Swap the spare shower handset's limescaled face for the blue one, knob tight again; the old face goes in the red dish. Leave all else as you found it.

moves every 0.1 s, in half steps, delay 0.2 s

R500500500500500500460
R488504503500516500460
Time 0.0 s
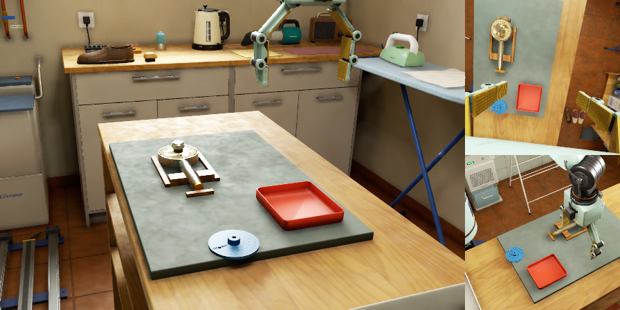C521 R539556504500600500594500534176e473408430

R470508512500542500460
R456512519500564500500
R451512522500572500500
R450514520500574500500
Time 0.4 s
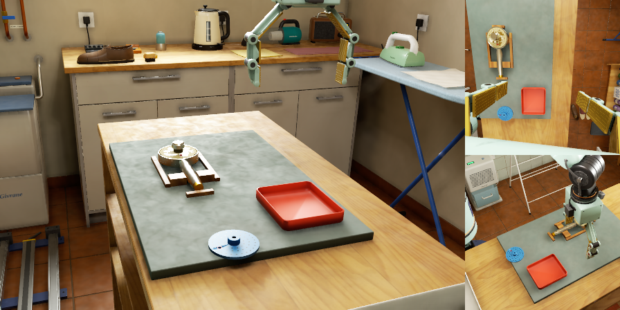C521 R533558507501600500600499502175e471408431

R450514520501574502460
R450514520501574502460
R450516520501574502460
R448514521501574502460
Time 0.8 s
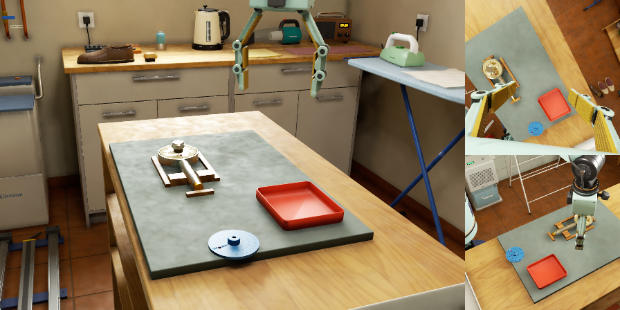C521 R524561510501600500590499456128e466407434

R451514522501574502460
R450514520501574502460
R450516520501574502466
R450514520501574502500
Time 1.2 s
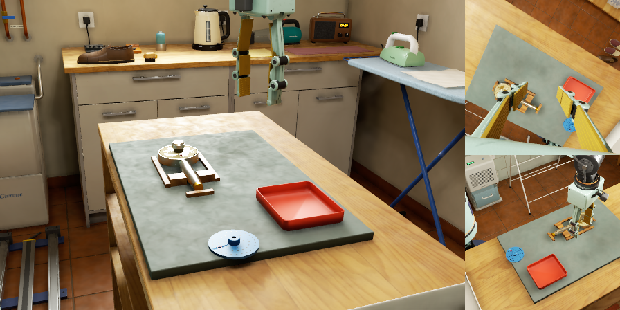C521 R514564515500600500555500416070e461407437

R450514520501574502500
R450514520501574502500
R450514520500574500500
R450514520500574500500
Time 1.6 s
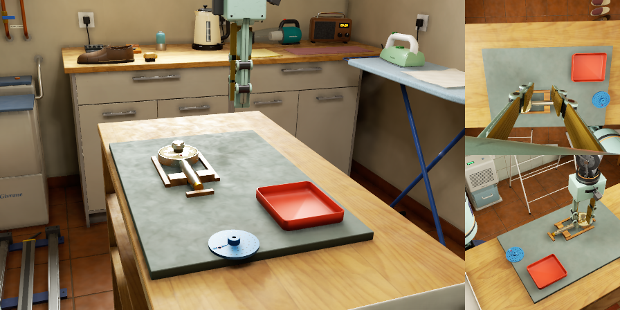C521 R503567519500600500505500400050e457407440

R450514520501574502500
R451514522501574502500
R451514522501574502500
R450514520501574502500
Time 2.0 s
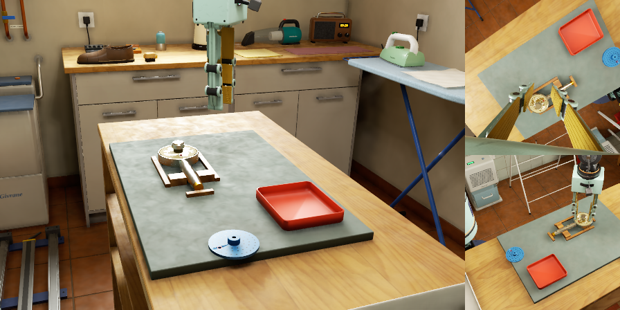C521 R492570524500600499447500415050e452408444

R451512519503574501500
R450514520503574501500
R448514521501574502500
R450514520501576502500
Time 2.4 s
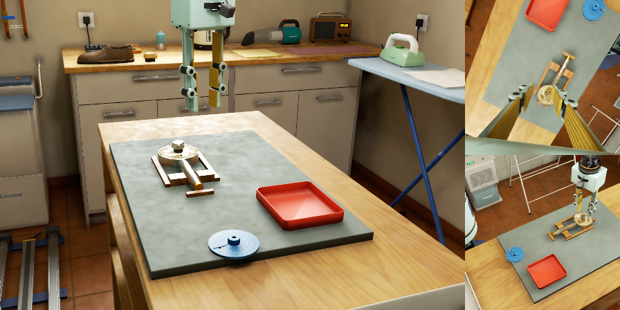C521 R483573527501600500415500448050e447408447

R451514522501574502500
R455512517500566500500
R463512516500556500500
R476508510501538502500
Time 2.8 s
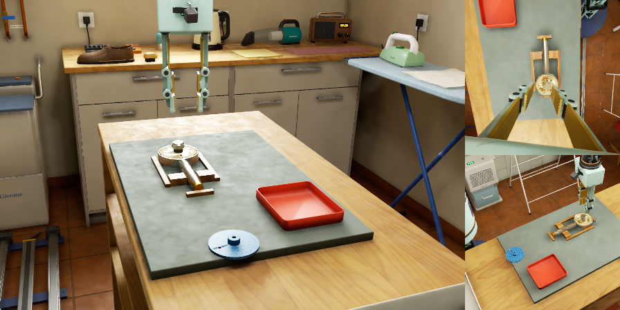C521 R472576532501600500400501502050e442410451

hold
R498500501
hold
hold
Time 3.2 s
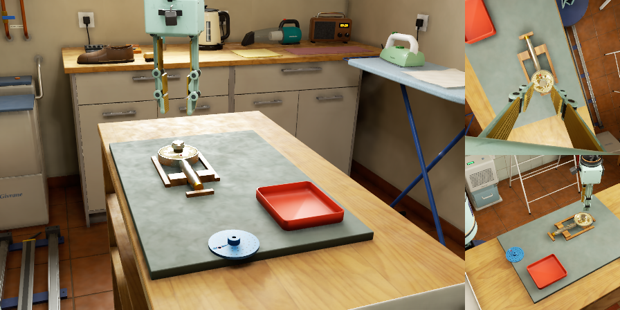C521 R469576532500600500401500514050e440410452

R500506500
R500520500e500518500
R500538500e500536500
R500548500e500548500
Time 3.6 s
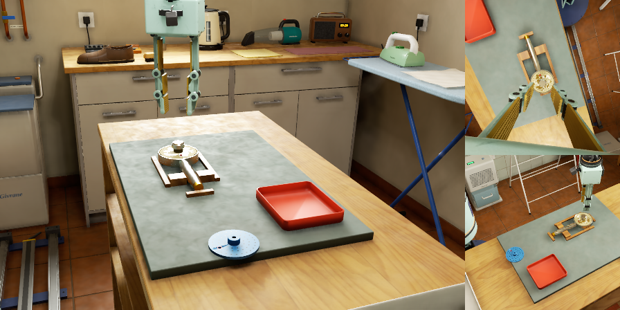C521 R469578533500600500401500514050e441411452

R500546500e500546500
R500540500e499542498
R500528500e498530496
R500510500
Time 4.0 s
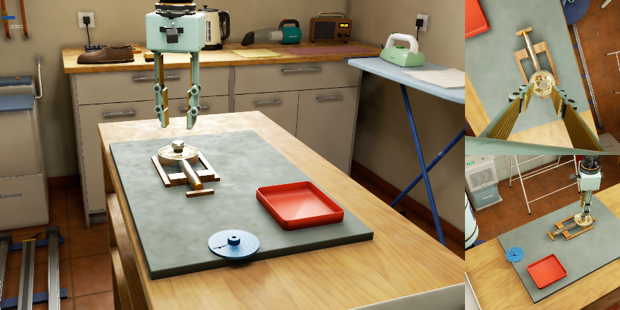C521 R469588532500600500401500514050e441421453

hold
hold
hold
hold
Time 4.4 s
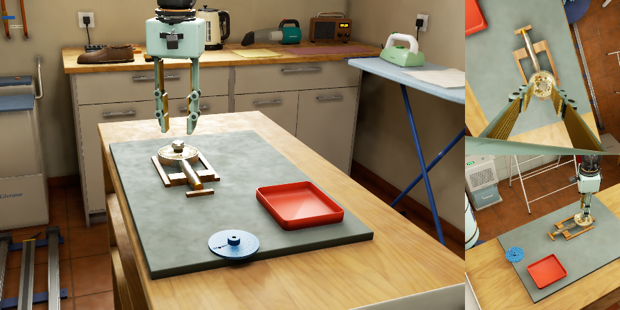C521 R469589532500600500401500514050e441423452

R500508500
R500518500
R500530500
R500536500
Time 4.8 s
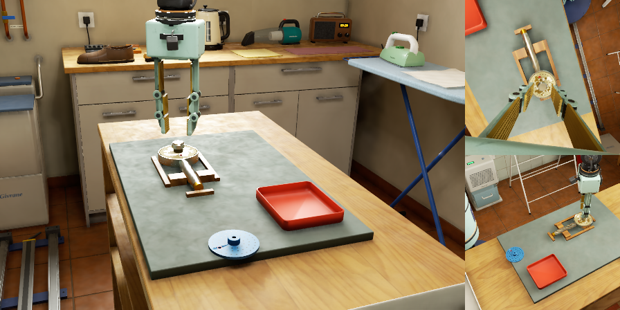C521 R469590532500600500401500514050e441423453

R500536500
R499532498
R499518498
R500506500
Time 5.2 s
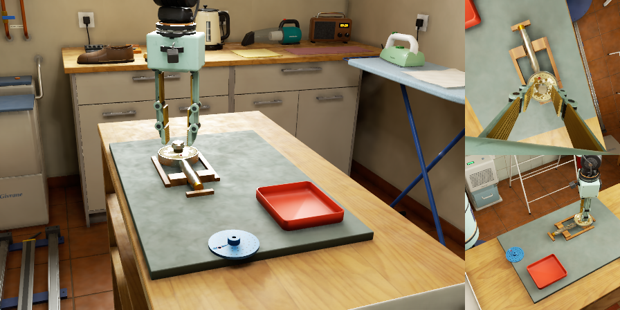C521 R469598532500600500401500514050e442427457

hold
hold
R500500500500502500468
hold
hold
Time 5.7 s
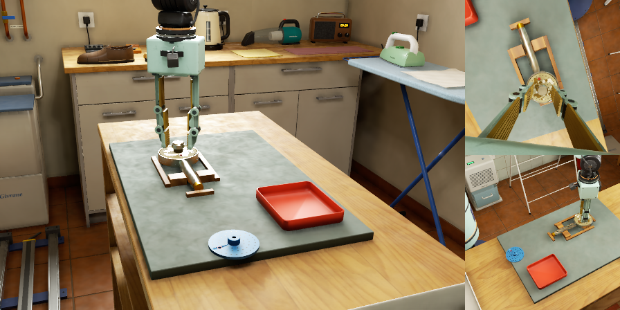C521 R469598532500600500401500514050e442427457

hold
hold
hold
R500500500500494500500
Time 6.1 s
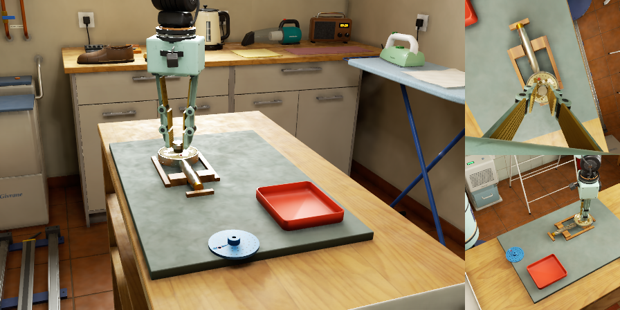C521 R469598532500600500401500515029e442427457

R500500500500466500500
R500500500500434500500
R500500500500418500500
R500500500500414500500
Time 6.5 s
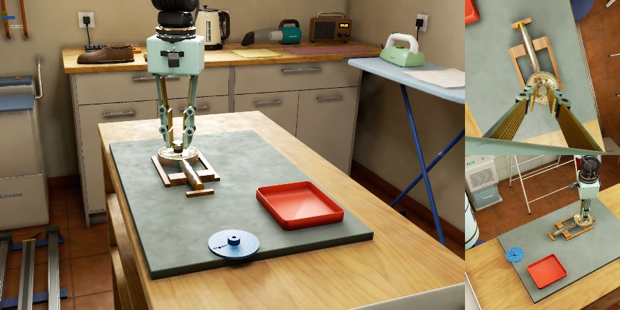C521 R469598532500600500400500499029e442427457

R500500500500414500500
R500500500500416500500
R500500500500416500500
R500500500500416500500
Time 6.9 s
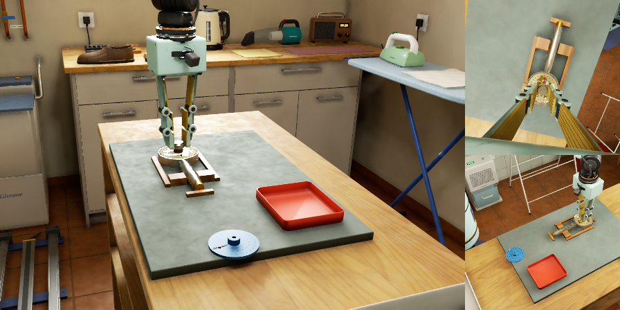C521 R469598532500600500423500436029e442427457

R500500500500414500500
R500500500500414500500
R500500500500414500500
R500500500500416500500
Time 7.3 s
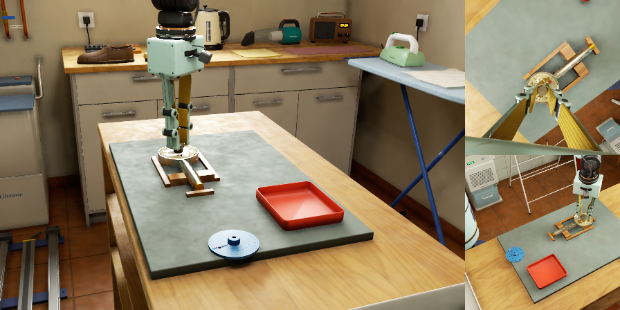C521 R469598532500600500474500403029e442427457

R500500500500416500500
R500500500500414500500
R500500500500414500500
R500500500500416500500
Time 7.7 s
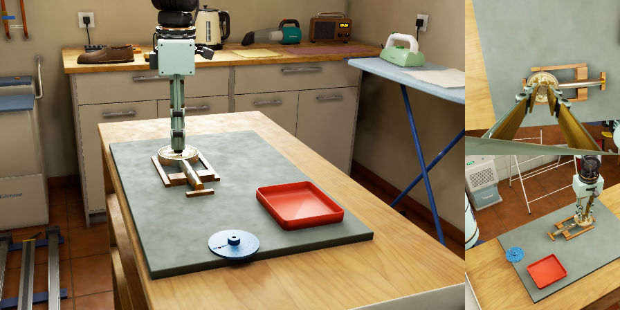C521 R469598532500600500527500404029e442427457

R500500500500416500500
R500500500500416500500
R500500500500414500500
R500500500500414500500
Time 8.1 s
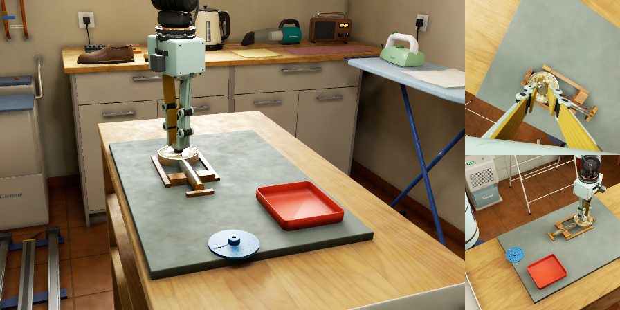C521 R469598532500600500582500442029e442427457

R500500500500414500500
R500500500500416500500
R500500500500416500500
R500500500500416500500
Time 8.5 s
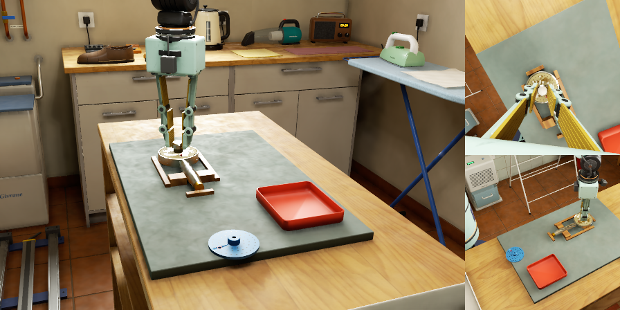C521 R469598532500600500600500493029e442427457

R500500500500414500500
R500500500500414500500
R500500500500416500500
R500500500500416500500
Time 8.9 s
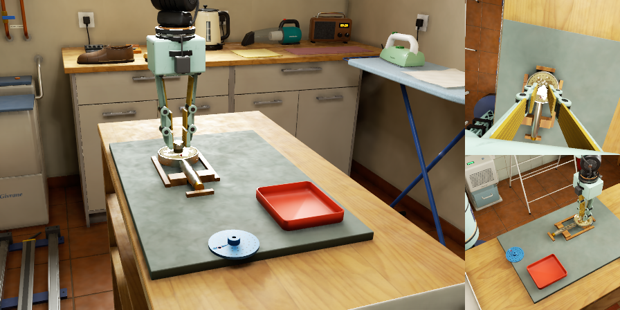C521 R469598532500600500586500551029e442427457

R500500500500414500500
R500500500500414500500
R500500500500416500500
R500500500500416500500
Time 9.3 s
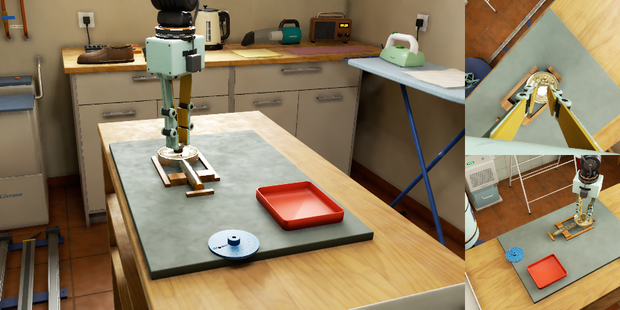C521 R469598532500600500534500594029e442427457

R500500500500414500500
R500500500500414500500
R500500500500416500500
R500500500500416500500
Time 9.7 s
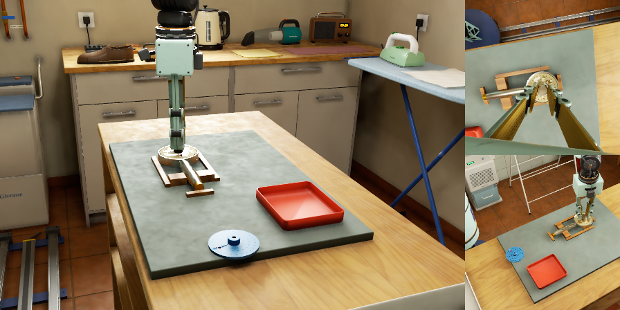C521 R469598532500600500474500597029e442427457

R500500500500416500500
R500500500500414500500
R500500500500436500500
R500500500500468500500
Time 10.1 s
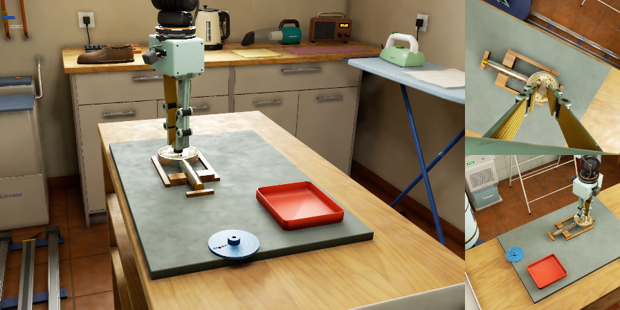C521 R469598532500600500429500570029e442427457

hold
hold
R500500500500502500510
R500500500500502500509
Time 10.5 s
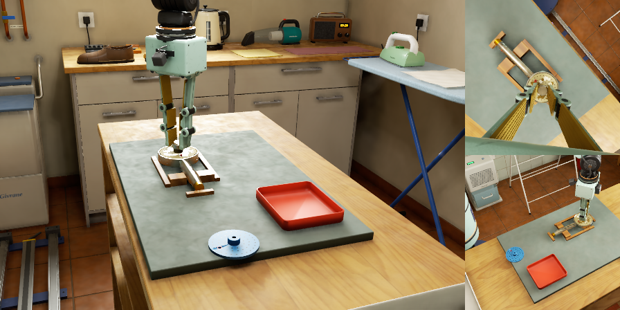C521 R469598532500600500415500553029e442427457

hold
hold
hold
R500500500500520500500
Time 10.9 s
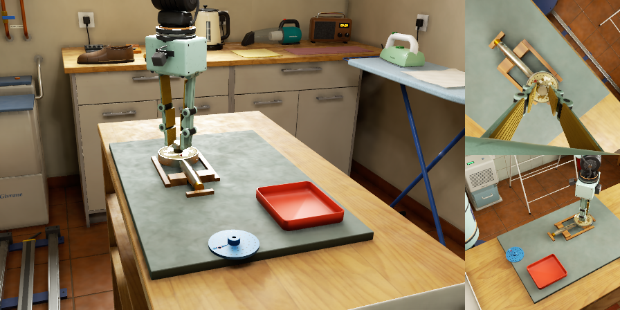C521 R469598532500600500416500554038e442427457

R500500500500552500500
R500500500500576500500
R500500500500584500500
R500500500500584500500
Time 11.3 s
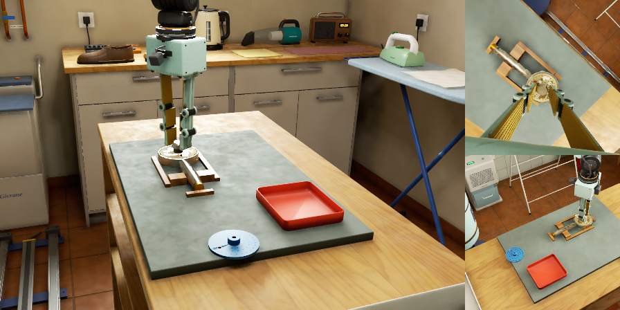C521 R469598532500600500430500572038e442427457

R500500500500584500500
R500500500500584500500
R500500500500586500500
R500500500500586500500
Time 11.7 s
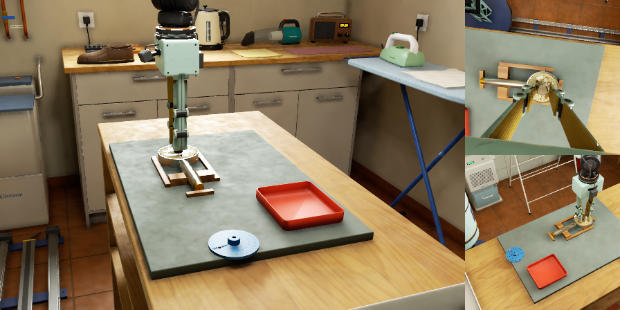C521 R469598532500600500491500600038e442427457

R500500500500584500500
R500500500500584500500
R500500500500584500500
R498500501500584500500
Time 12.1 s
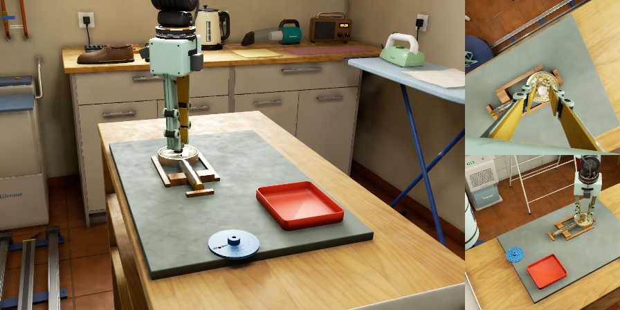C521 R469598532500600500550500587038e442427457

R498500501500582500500
R500500500500584500500
R502500499500584500500
R500500500500584500500
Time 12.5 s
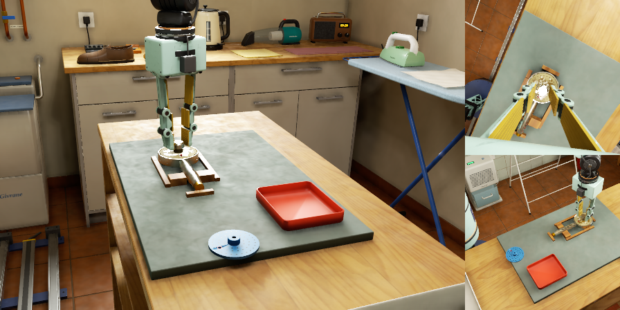C521 R469598532500600500587500550038e442427457

R500500500500584500500
R500500500500584500500
R500500500500584500500
R500500500500584500500
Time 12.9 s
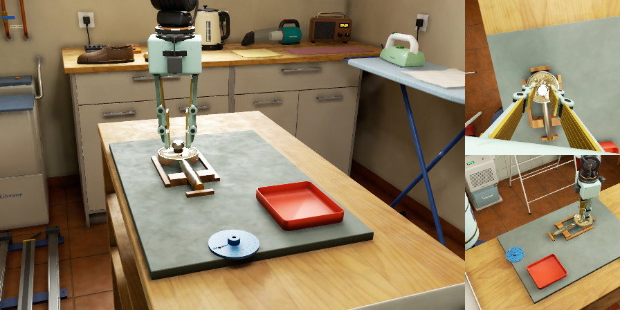C521 R469598532500600500600500491038e442427457

R500500500500584500500
R500500500501584502500
R500500500501584502500
R500500500500584500500
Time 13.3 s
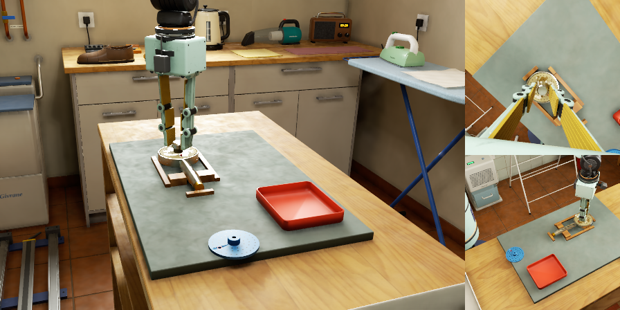C521 R469598532500600500572500431038e442427457

R500500500500584500500
R500500500500584500500
R500500500500584500500
R498500501500584500500
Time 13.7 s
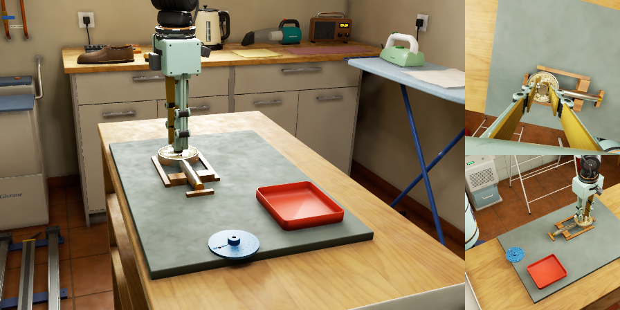C521 R469598532500600500520500402038e442427457

R500500500500582500500
R500500500500582500500
R500500500500584500500
R500500500500584500500
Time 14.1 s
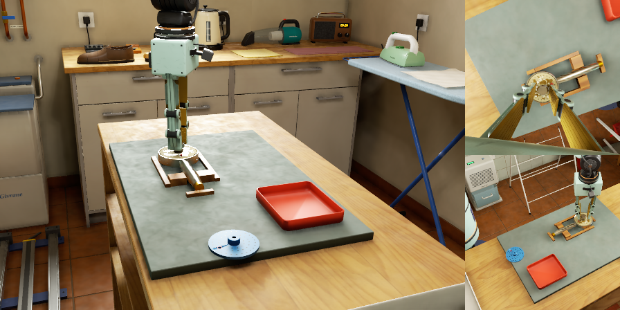C521 R469598532500600500461500408038e442427457

R500500500500578500500
R500500500500550500500
R500500500500520500500
hold
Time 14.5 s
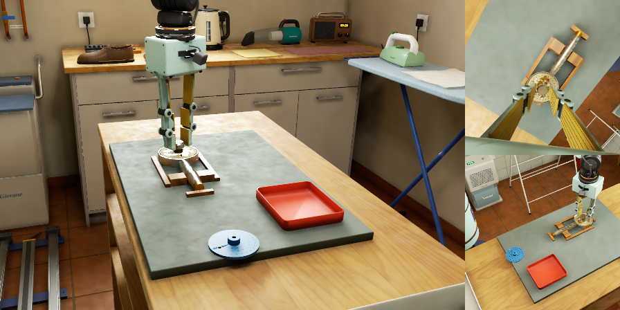C521 R469598532500600500421500439038e442427457

hold
R500500500500500500480
hold
hold
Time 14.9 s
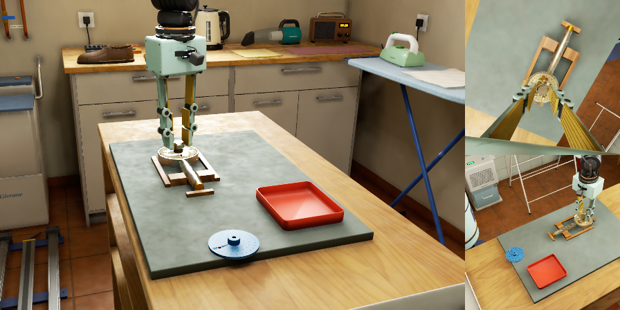C521 R469598532500600500420500440037e442427457

hold
R500500500500494500500
R500500500500466500500
R500500500500434500500
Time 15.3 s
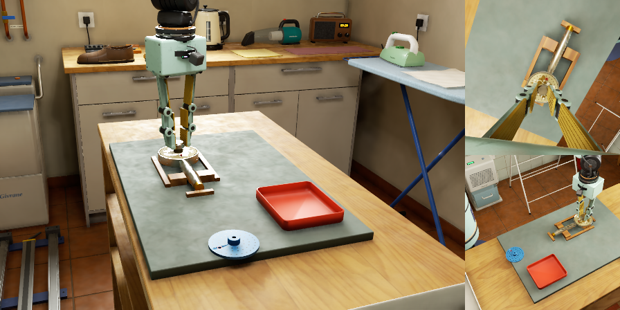C521 R469598532500600500422500438028e442427457

R500500500500418500500
R500500500500416500500
R500500500500416500500
R500500500500416500500
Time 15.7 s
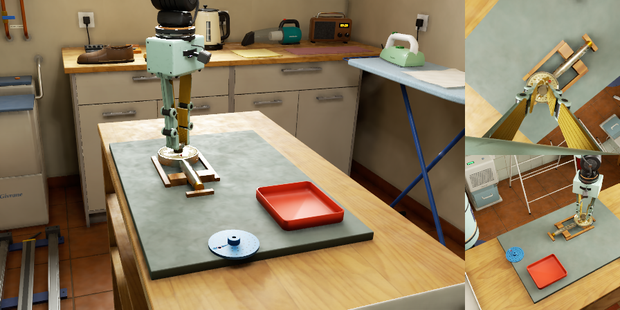C521 R469598532500600500461500408028e442427457

R500500500500416500500
R500500500500416500500
R500500500500416500500
R500500500500416500500
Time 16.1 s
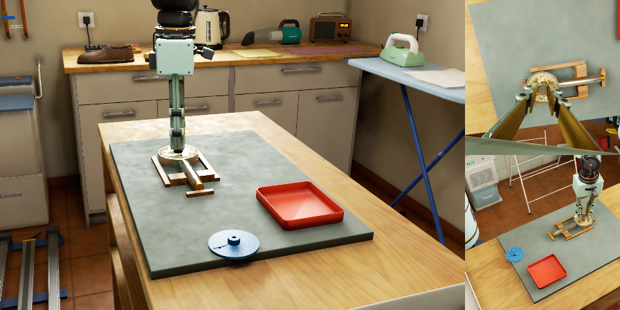C521 R469598532500600500528500404028e442427457

R500500500500416500500
R500500500500416500500
R500500500500416500500
R500500500500416500500
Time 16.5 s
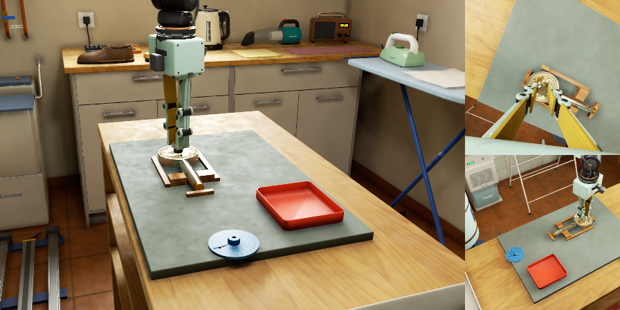C521 R469598532500600500577500437028e442427457

R500500500500416500500
R500500500500416500500
R500500500500416500500
R500500500500416500500
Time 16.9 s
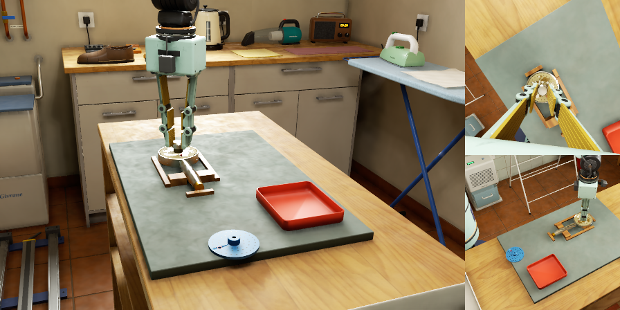C521 R469598532500600500599500484028e442427457

R500500500500416500500
R500500500500416500500
R500500500500416500500
R500500500500416500500
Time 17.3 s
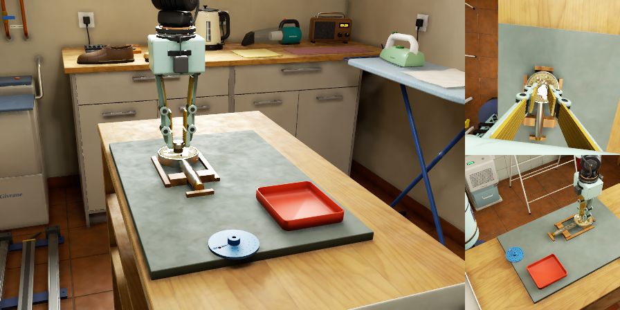C521 R469598532500600500587500550028e442427457

R500500500500416500500
R500500500500416500500
R500500500500416500500
R500500500500416500500
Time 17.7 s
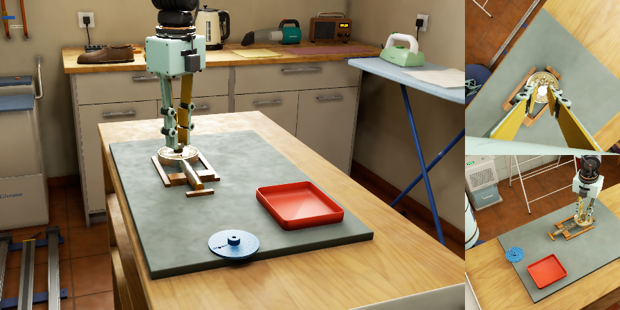C521 R469598532500600500543500590028e442427457

R500500500500416500500
R500500500500416500500
R500500500500416500500
R500500500500416500500
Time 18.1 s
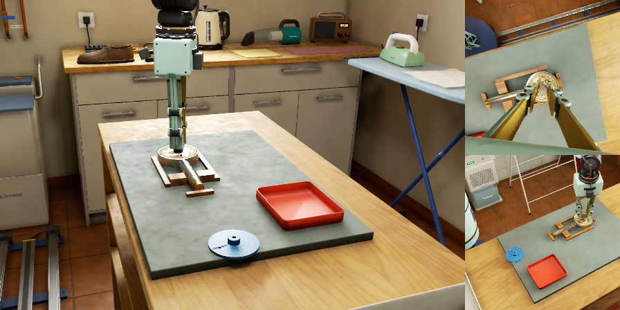C521 R469598532500600500491500600028e442427457

R500500500500416500500
R500500500500416500500
R500500500500416500500
R500500500500430500500
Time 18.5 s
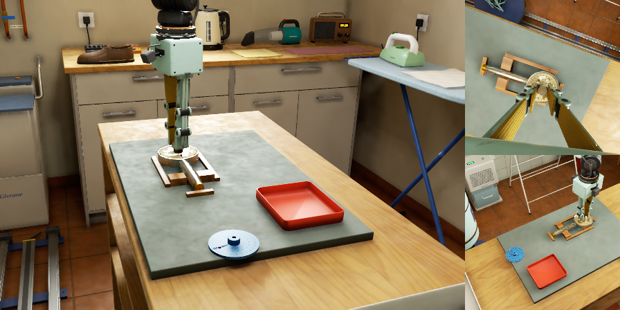C521 R469598532500600500436500577028e442427457

R500500500500462500500
hold
hold
R500500500500500500510
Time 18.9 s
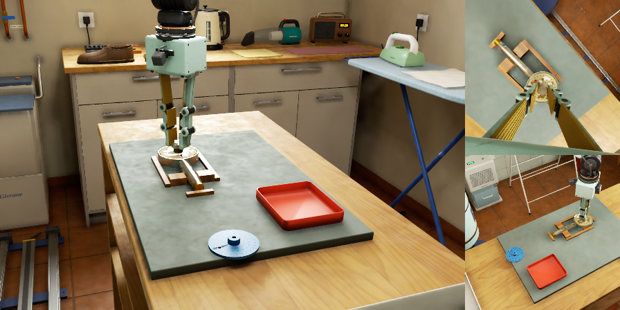C521 R469598532500600500415500553028e442427457

hold
hold
hold
R500500500500504500500
R500500500500530500500
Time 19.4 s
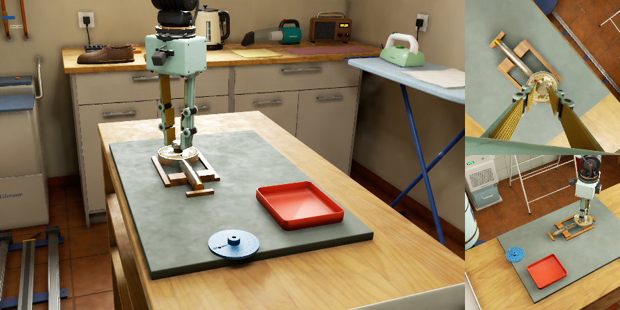C521 R469598532500600500415500553038e442427457

R500500500500562500500
R500500500500582500500
R500500500500586500500
R500500500500584500500
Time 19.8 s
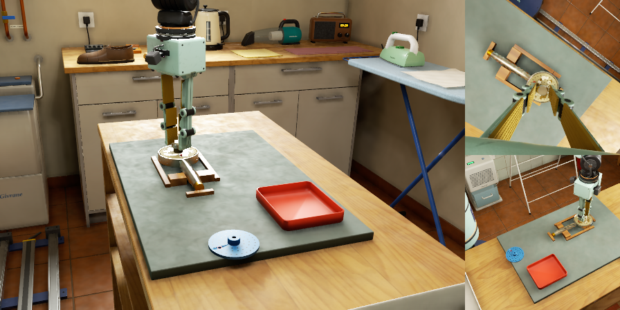C521 R469598532500600500440500580038e442427457

R500500500500584500500
R500500500500584500500
R500500500500584500500
R500500500500584500500
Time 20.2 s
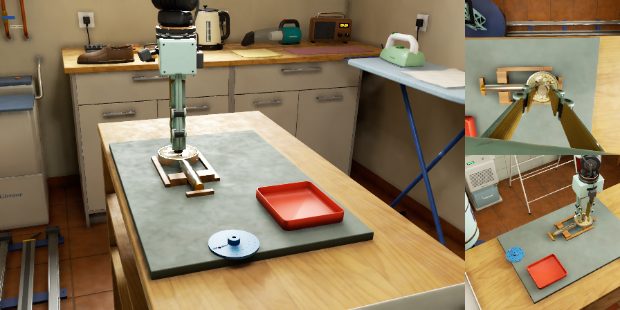C521 R469598532500600500496500600038e442427457

R500500500500584500500
R500500500500584500500
R500500500500584500500
R500500500500584500500
